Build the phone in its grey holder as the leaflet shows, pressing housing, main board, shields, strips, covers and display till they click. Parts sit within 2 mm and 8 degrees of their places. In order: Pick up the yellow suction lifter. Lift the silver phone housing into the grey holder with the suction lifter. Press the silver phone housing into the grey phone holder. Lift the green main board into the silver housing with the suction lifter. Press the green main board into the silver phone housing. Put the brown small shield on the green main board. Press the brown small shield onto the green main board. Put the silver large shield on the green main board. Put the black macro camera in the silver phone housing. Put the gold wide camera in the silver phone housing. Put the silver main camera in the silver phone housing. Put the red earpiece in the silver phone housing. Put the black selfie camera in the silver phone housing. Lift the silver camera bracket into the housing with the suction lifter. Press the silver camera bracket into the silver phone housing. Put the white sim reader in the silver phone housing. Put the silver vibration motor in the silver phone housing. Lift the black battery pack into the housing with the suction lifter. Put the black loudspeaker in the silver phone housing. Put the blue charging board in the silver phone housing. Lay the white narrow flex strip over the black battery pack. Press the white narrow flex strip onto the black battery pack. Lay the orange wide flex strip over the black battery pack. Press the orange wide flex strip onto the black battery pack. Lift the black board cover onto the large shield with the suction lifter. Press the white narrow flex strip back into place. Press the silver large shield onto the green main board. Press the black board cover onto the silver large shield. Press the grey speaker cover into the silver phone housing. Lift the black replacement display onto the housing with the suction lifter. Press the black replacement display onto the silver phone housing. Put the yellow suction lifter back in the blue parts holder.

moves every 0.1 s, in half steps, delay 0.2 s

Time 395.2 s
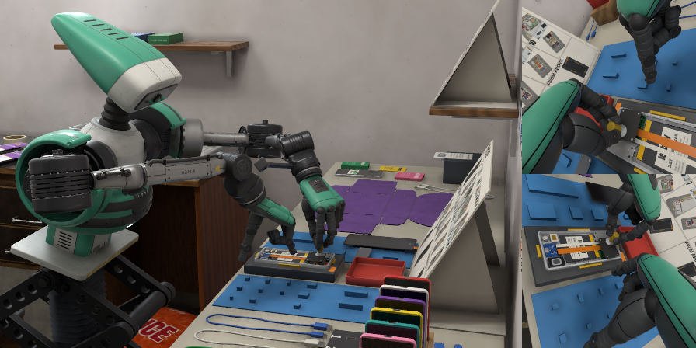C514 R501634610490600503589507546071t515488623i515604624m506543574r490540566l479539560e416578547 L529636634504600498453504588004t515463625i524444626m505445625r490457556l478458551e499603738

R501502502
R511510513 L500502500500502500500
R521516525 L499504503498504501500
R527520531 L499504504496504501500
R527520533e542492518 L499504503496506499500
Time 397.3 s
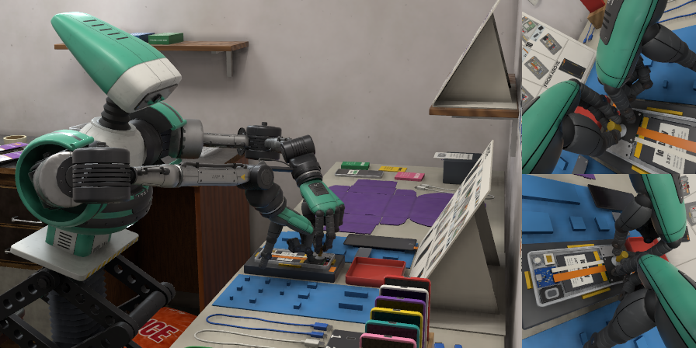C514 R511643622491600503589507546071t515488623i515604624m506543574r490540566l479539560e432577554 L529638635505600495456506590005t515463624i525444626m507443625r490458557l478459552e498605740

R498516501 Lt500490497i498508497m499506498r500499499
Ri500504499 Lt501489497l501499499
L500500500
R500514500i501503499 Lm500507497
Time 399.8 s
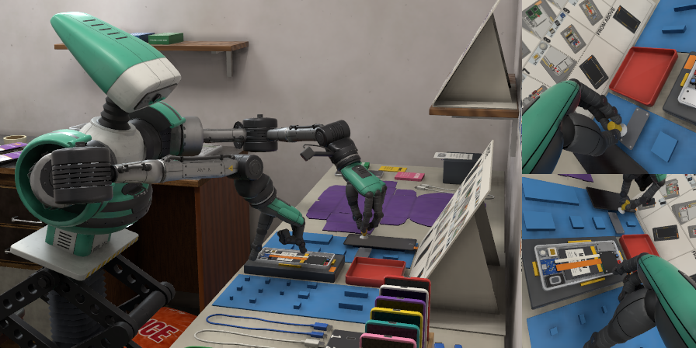C514 R505635617491600503589506546071t515488623i515605624m506543574r490540566l479539560e423576550 L556636658504600499434503575003t515463625i525445626m506444625r490457556l478458551e496602748

R413492509501482502500 Lt503483493i496511495
R404498510498482501500e434516479
R411502510500482500500e439514486
R432508509501486502500
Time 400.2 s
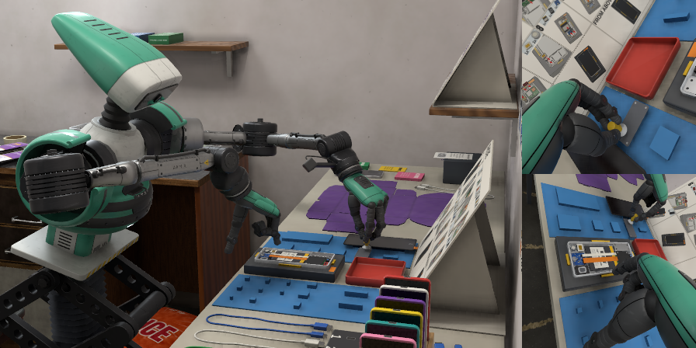C514 R491632618491600502584506554071t515488623i515606623m506543574r490540566l479539560e415578547 L557640658505600499434504575003t515463624i525445626m506444625r490457556l478458551e496604748

R458512505501492502500
R480510502
R494504500
L500500500
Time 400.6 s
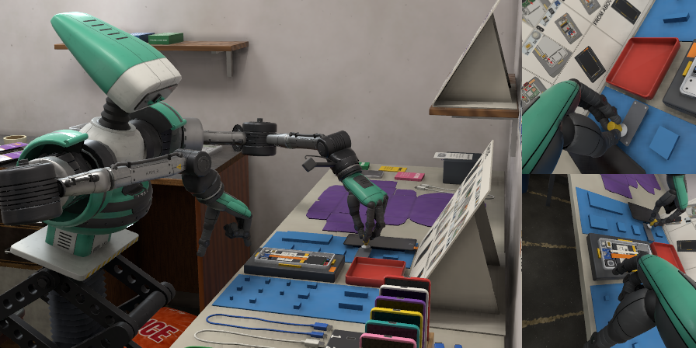C514 R478634619491600501579506561071t515488623i515606623m506543574r490540566l479539560e404582544 L557640658505600499434504575003t515463624i525445626m506444625r490457556l478458551e496604748

hold
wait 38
Lt503483495m499510495
hold
hold
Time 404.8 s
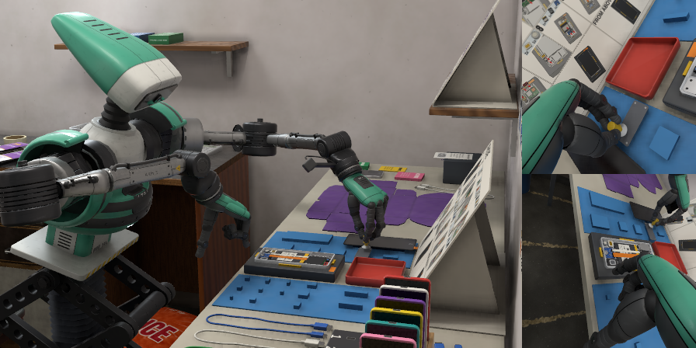C514 R478634619490600502579507561071t515488623i515606623m506543574r490540566l479539560e404582544 L557640658505600499434504575003t515463624i525445626m506444625r490457556l478458551e496604748

hold
hold
hold
hold
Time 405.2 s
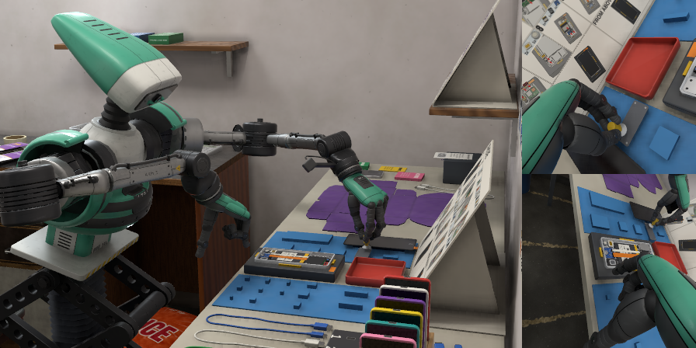C514 R478634619490600502579507561071t515488623i515606623m506543574r490540566l479539560e404582544 L557640658505600499434504575003t516463625i524445626m506445625r490457556l478458551e496604748

hold
hold
hold
hold
hold
Lt502483493
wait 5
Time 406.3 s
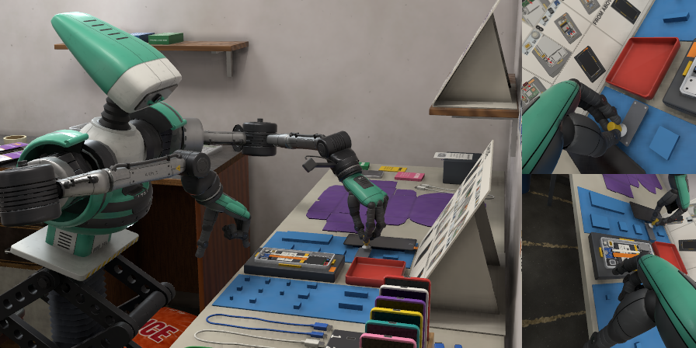C514 R478634619490600502579507561071t515488623i515606623m506543574r490540566l479539560e404582544 L557640658505600499434504575003t516463624i524445626m506445625r490457556l478458551e496604748

hold
hold
hold
hold
hold
Lt501483494
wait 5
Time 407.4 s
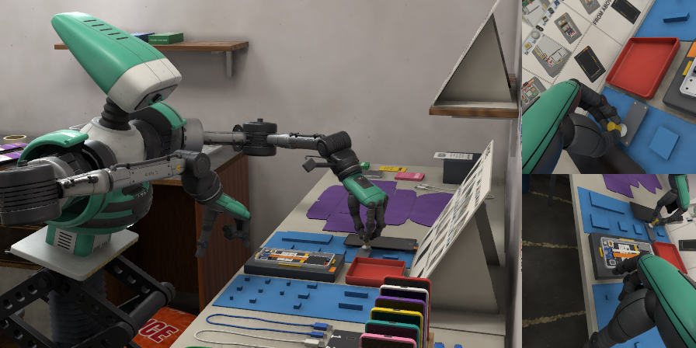C514 R478634619490600502579507561071t515488623i515606623m506543574r490540566l479539560e404582544 L557640658505600499434504575003t515463624i524445626m506445625r490457556l478458551e496604748

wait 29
L500502500502498499500
L499506498504498499500
L499506498506500500500
L499508498
L499508498502500499500
L500508500t500483494i497512495
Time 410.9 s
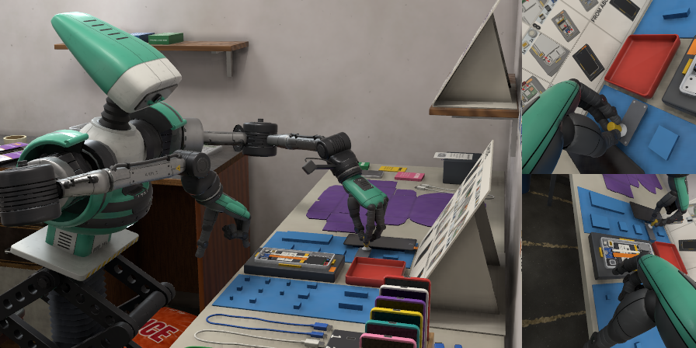C514 R478634619490600502579507561071t515488623i515606623m506543574r490540566l479539560e404582544 L557641658505600502434502575003t515463624i524445626m506445625r490457556l478458551e496604747

hold
hold
hold
hold
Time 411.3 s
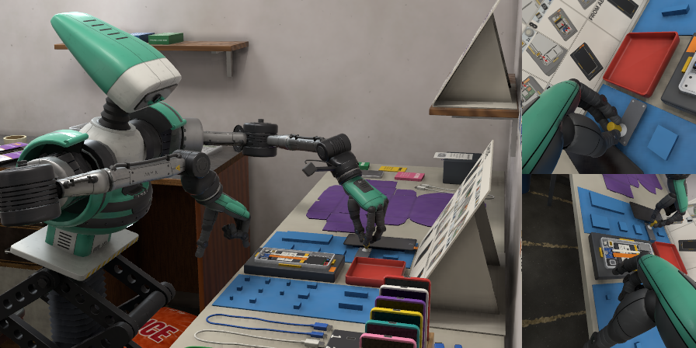C514 R478634619491600502579507561071t515488623i515606623m506543574r490540566l479539560e404582544 L557642657505600503434502575003t515463624i525445625m505445625r490457556l478458551e496604747

hold
L501496502t500485495i496511496m500507496
L500484500t500486496i497510497m500507497
L500468500t501487496i497509497m500506497
L498456501t501488496i498508497
L494452500e502476499
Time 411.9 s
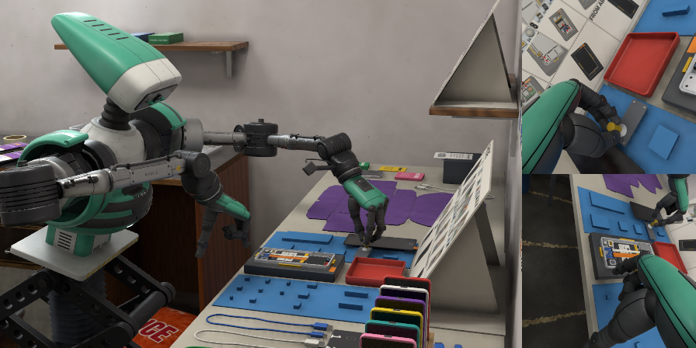C514 R478634619490600502579507561071t515488623i515606623m506543574r490540566l479539560e404582544 L557640657505600503434501575004t514464625i524446626m506445625r490457556l478458551e497603747

L482454497
L451468492t501489497i498507497m500506497
L422484485
L404494482
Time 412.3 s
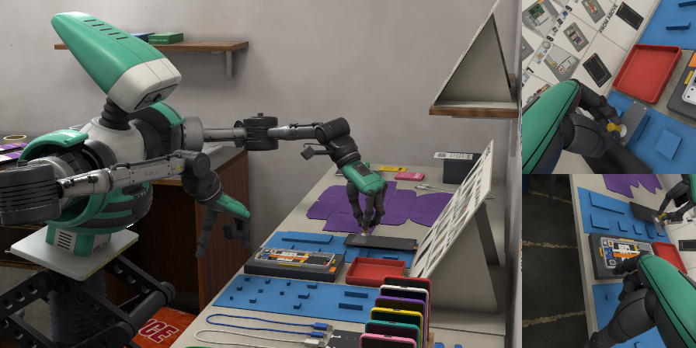C514 R478634619491600502579507561071t515488623i515606623m506543574r490540566l479539560e404582544 L555632657505600503434501575004t514464625i524446626m506445625r490457556l478458551e497599747

L400498484
L400500482t502489497e497494509
L400500482m501505498e499492503
L400500484e501494497
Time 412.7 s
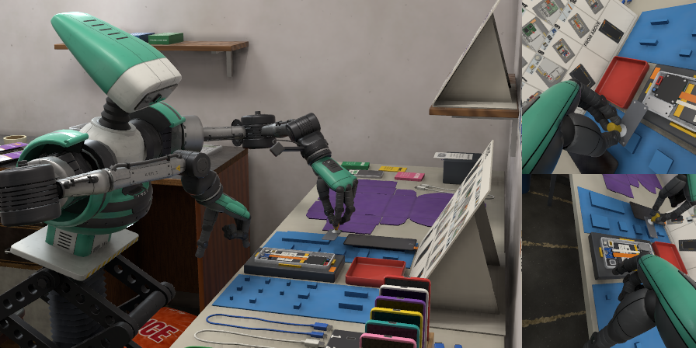C514 R478634619490600502579507561071t515488623i515606623m506543574r490540566l479539560e404582544 L534630653506600502434502575004t514464625i524445626m506445625r490457556l478458551e495599751

L400500482e505496490
L404504482e507498483
L413508484501502502500e508500479
L443522491e505506488
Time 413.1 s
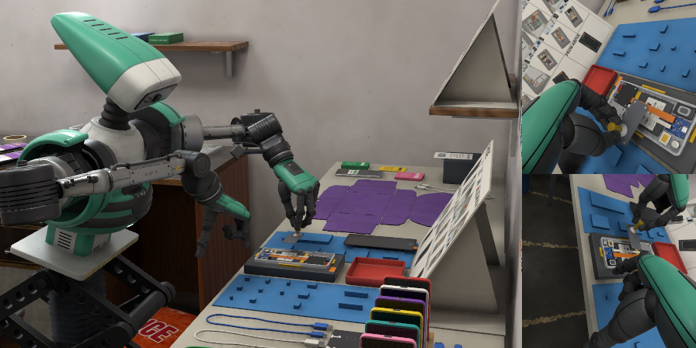C514 R478634619490600502579507561071t515488623i515606623m506543574r490540566l479539560e404582544 L515630649506600502434502575004t514464625i524445626m507444625r490457556l478458551e495598750

L476534497
L496526499
hold
hold
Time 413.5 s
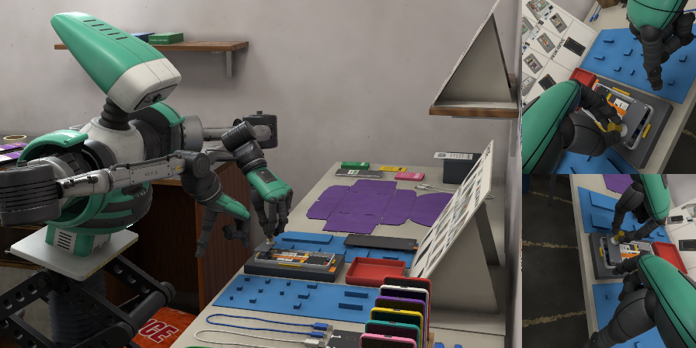C514 R478634619491600502579507561071t515488623i515606623m506543574r490540566l479539560e404582544 L502634647505600503434502575004t514464625i524445626m507444626r490457556l478458551e496599748

hold
hold
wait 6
Lt503489497i498507498m499506497
hold
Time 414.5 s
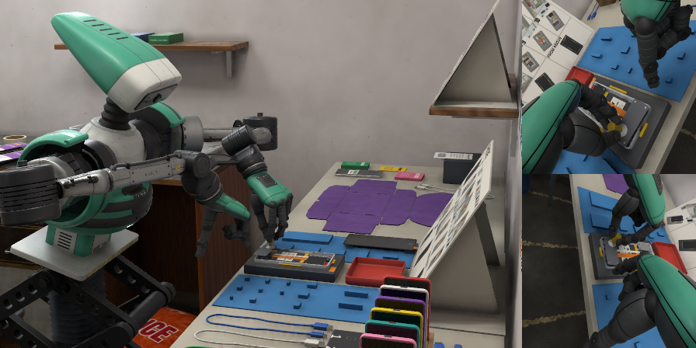C514 R478634619490600502579507561071t515488623i515606623m506543574r490540566l479539560e404582544 L502636647505600503434501575004t514464625i524445626m507444626r490457556l478458551e496600748

hold
hold
hold
hold
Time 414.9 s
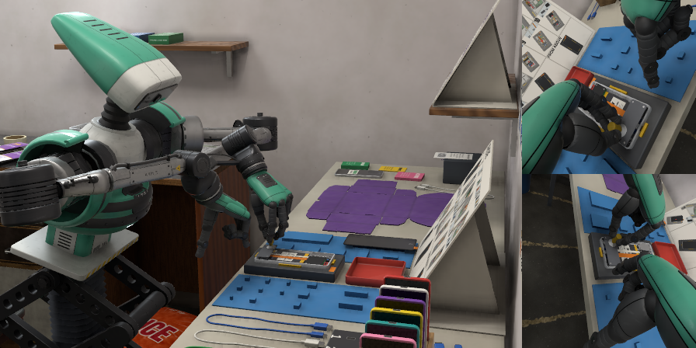C514 R478634619491600502579507561071t515488623i515606623m506543574r490540566l479539560e404582544 L502636647505600503434501575004t516464625i524445626m506445625r490457556l478458551e496600748

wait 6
Lt501489497
hold
hold
hold
hold
hold
R509508514 L499504503497498499500
R521516527 L499510504
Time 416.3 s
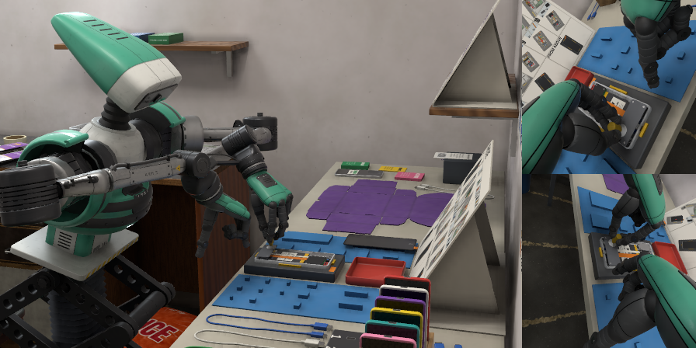C514 R478634619490600502579507561071t515488623i515606623m506543574r490540566l479539560e404582544 L502636647505600503434501575004t515464625i524445626m506445625r490457556l478458551e496600748

R526522536 L501510504
R528520535 L503506501498500501500
R526516529
R522512524
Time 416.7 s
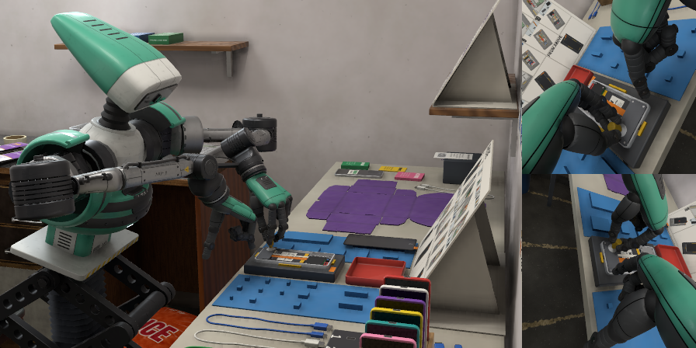C514 R482638625490600501579507561071t515488623i515606623m506543574r490540566l479539560e414579546 L502637647506600501434503575004t515464625i524445626m506445625r490457556l478458551e496601749

R519508521
R517506520
R510504512
Re503492503
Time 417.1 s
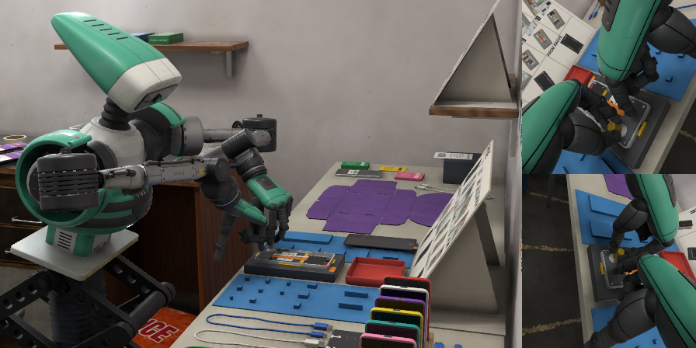C514 R487640630490600501579507561071t515488623i515606623m506543574r490540566l479539560e420578548 L502637647505600501434503575004t515464625i524445626m506445625r490457556l478458551e496601749

R500500500500500500500
hold
L500502500
hold
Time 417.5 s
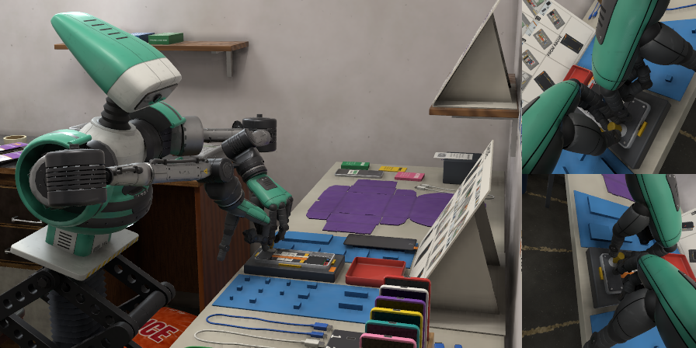C514 R488641632490600501579507561071t515488623i515606623m506543574r490540566l479539560e423576550 L502637647505600501434503575004t515464625i524445626m506445625r490457556l478458551e496601749

Lt500489497i498508497
hold
hold
hold
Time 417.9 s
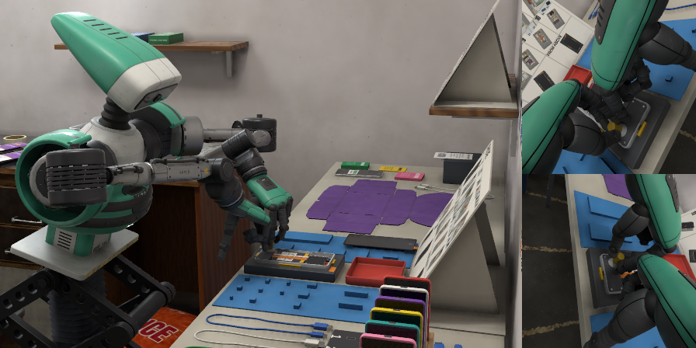C514 R488641632490600501579507561071t515488623i515606623m506543574r490540566l479539560e422576550 L502638647505600501434503575004t515464625i525445626m506445625r490457556l478458551e496601749

hold
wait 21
Lt502489496m500505498
hold
hold
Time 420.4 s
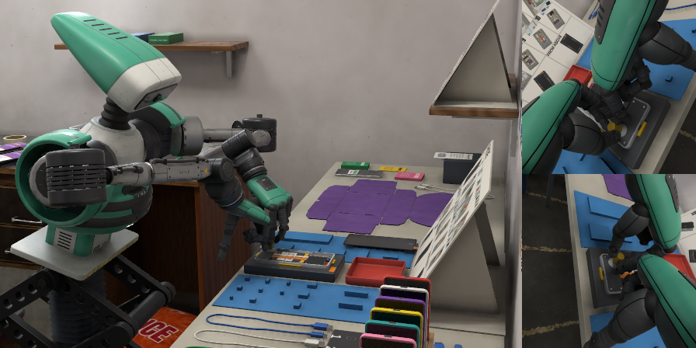C514 R488641632490600501579507561071t515488623i515606623m506543574r490540566l479539560e422576550 L502638647505600501434503575004t515464625i525445626m506445625r490457556l478458551e496601749

hold
hold
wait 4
R500506500
R499510498
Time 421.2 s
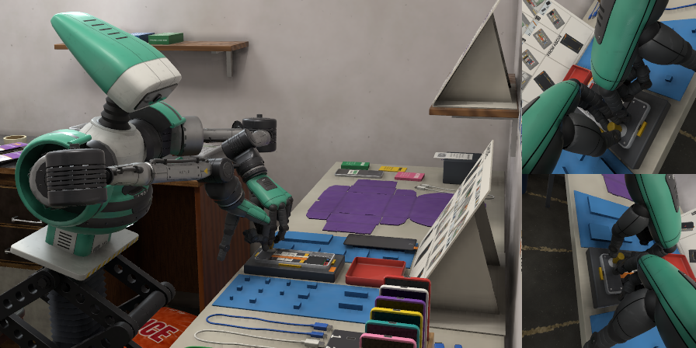C514 R488641632490600501579507561071t515488623i515606623m506543574r490540566l479539560e422576550 L502638647505600501434503575004t515464625i525445626m506445625r490457556l478458551e496601749

R499512498
R500510500 L499502503
R500510500
R498510501
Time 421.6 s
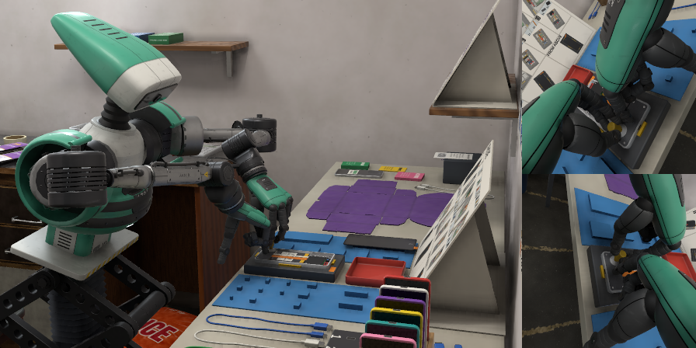C514 R488643631491600501579507561072t515488623i515606623m506543574r490540566l479539560e423577549 L502638647505600501434503575004t515464625i525445626m506445625r490457556l478458551e496601749

R498512501
R500516500
L500500500
Ri501500500
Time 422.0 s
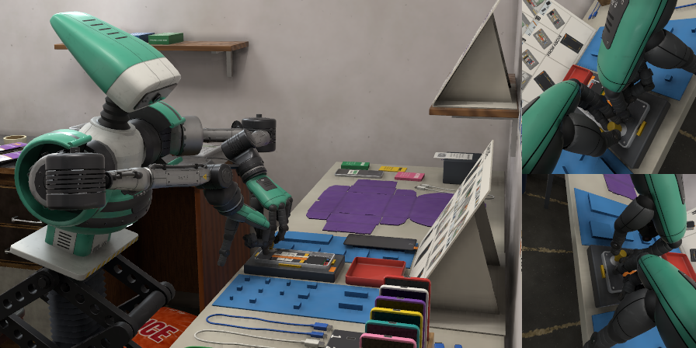C514 R488643631492600503579504561071t515488623i515605623m506543574r490540566l479539560e422578549 L502638647506600501434503575004t515463625i525445626m506444626r490457556l478458551e495601749

hold
R498514501
Ri501499500
Ri501497501
Ri501495501
Ri501494502
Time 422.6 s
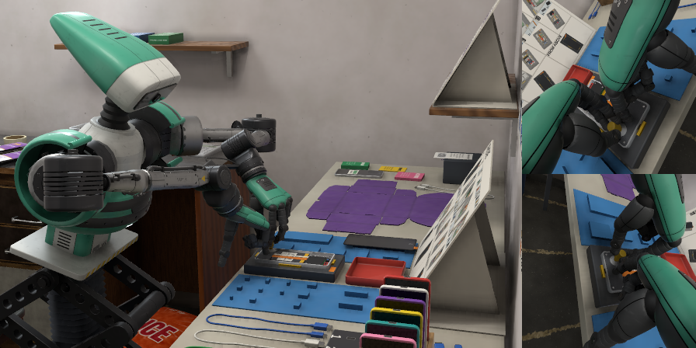C514 R488644631493600503579503561072t515488623i515606623m506543574r490540566l479539560e422579549 L502638647506600501434503575004t515464625i525445626m506444626r490457556l478458551e496601749

Ri501492503
Ri501490503
Ri501489503
Ri501488503
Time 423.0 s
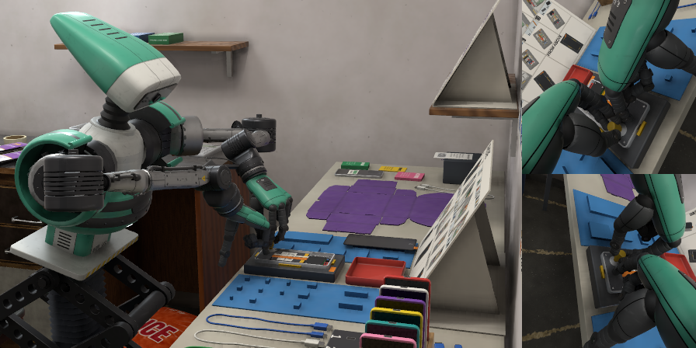C514 R488643631493600504579503561071t515488623i515605624m506543574r490540566l479539560e422579549 L502638647506600501434503575004t515464625i525445626m506444626r490457556l478458551e496601749

Ri501487503
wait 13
Ri500488503
hold
hold
hold
hold
Ri501488503
hold
hold
hold
hold
hold
hold
hold
hold
Lt501490497i497509497m500506497
hold
hold
hold
hold
hold
hold
L504500499506500504500
L505498496513500508500t501485495i497511495m500507496
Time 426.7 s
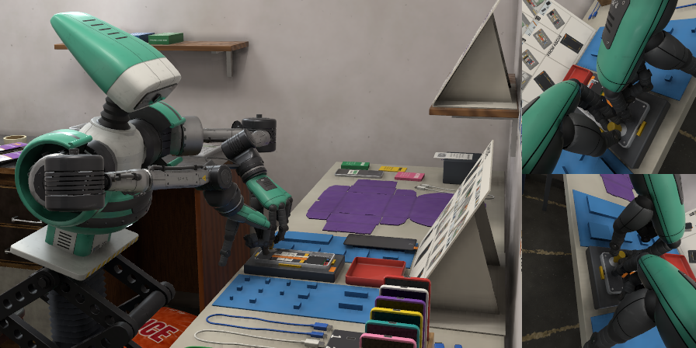C514 R489643632494600503579503561070t515488623i515603624m506543574r490540566l479539560e422578549 L502638647506600501434503575004t515464625i524445626m506444625r490457556l478458551e496601749

L504496494516500512500t501483494i497512495m500508496
L506494494514500512500
L506492494512500513500
L507490496512500511500t501482494
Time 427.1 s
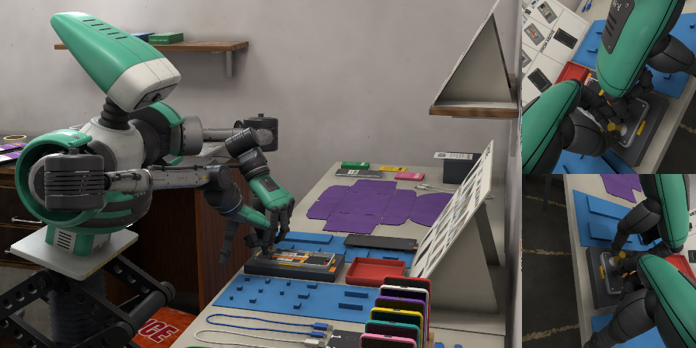C514 R489643632494600503579503561070t515488623i515603624m506543574r490540566l479539560e422578549 L503638647498600510434492575004t515464625i524445626m506445625r490457556l478458551e498599744

L506484498508500506500
L507474502
L511464507
R496512499 L520464510
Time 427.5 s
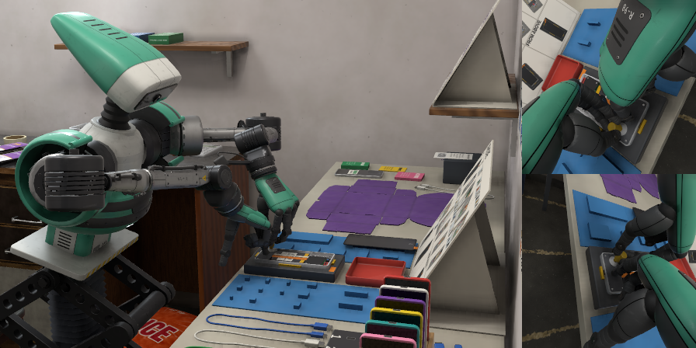C514 R489643632494600503579503561070t515488623i515603624m506543574r490540566l479539560e422578549 L504635646492598516435483574004t514463625i524445626m506444625r490457556l478458551e499597741

R496502499 L550476520497504499500
R492488496 L579492529494506496500
R483480487 L596500537492508494500e485504545
R476474476i500498500 L601500539492508494500
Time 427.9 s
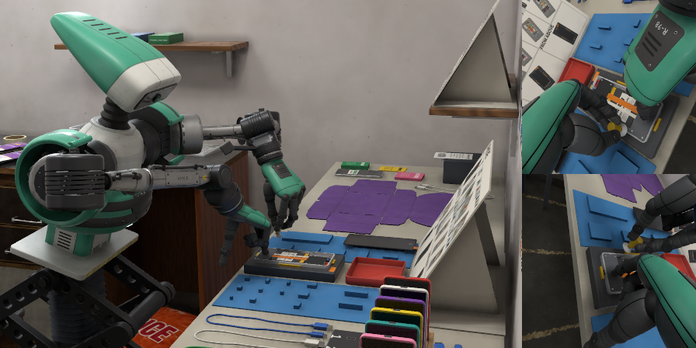C514 R488643632493600503579504561069t515488623i515601625m506543574r490540566l479539560e422578549 L509629649493598516436483575004t514463625i524445626m506444625r490457556l478458551e498596743

R475464474i500510498 L601500539494508494500
R484460476i499513497 L600500537494508494500
R502468460498512501500i499511497 L603502539492508494500
R519480441500522500500e464502493 L603502539492508494500t503483494m500509495
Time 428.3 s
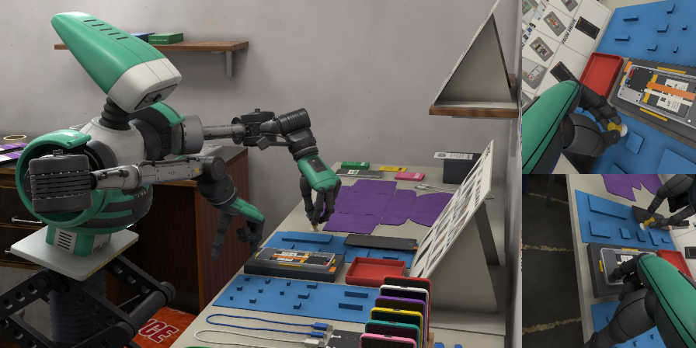C514 R484636627491600502579506561068t515488623i516598626m506543574r490540566l479539560e414578546 L533629658498599511440490580004t514463625i524445626m506444625r490457556l478458551e495598752

R522494443501522502500 L603502539494508494500
R517502455501518502500 L598504536494508494500
R510504474498512501500 L584518532494506494500e502506493
L565536525494504494500
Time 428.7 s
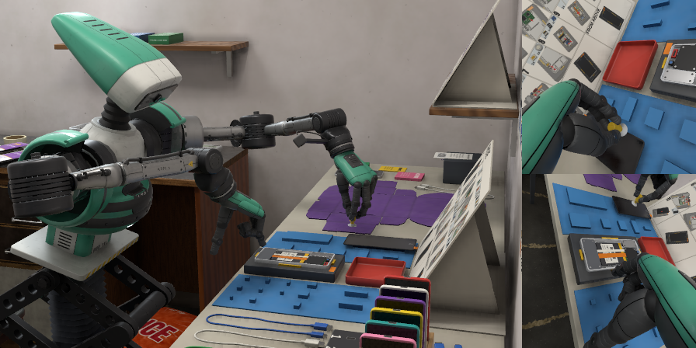C514 R486633617491600503586506551070t515488623i515604624m506543574r490540566l479539560e408579545 L552629666502600506445496583004t515464625i525445626m506444625r490457556l478458551e495600752

L534546514
L509548503499502498500
L500530500
L497510499
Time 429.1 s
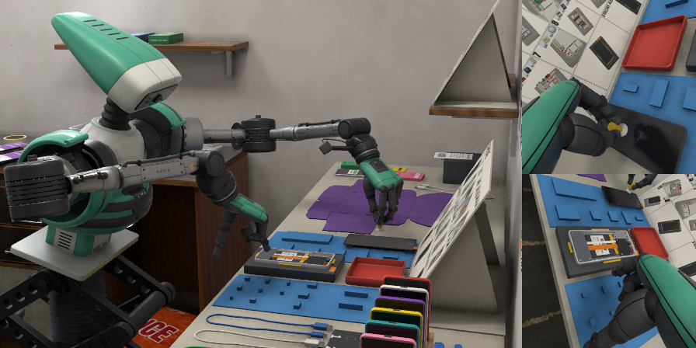C514 R488633614491600503588507547070t515488623i515604624m506543574r490540566l479539560e407580545 L566636671505600502448501585004t515464625i525445626m507444625r490457556l478458551e495602750

hold
hold
L499504498501500497500t503484495m499508496
L499510498505500496500t503485495i497510496m499507496
